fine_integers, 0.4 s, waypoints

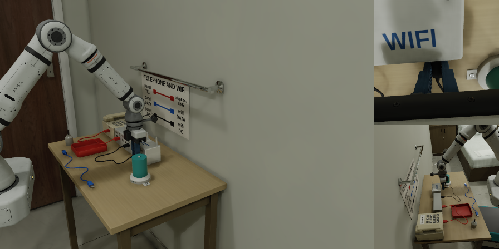R 568 99 47, 0 0 -100, 24 -97 0, 14. Base. Camera 327 -1073 598, 35 88 -33, 93 -37 1
56846,9907,4703,-31160,-3864,43,1404,0,0,0

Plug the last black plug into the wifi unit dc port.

57677,10114,4727,-31162,-3868,36,0,-16,1,0
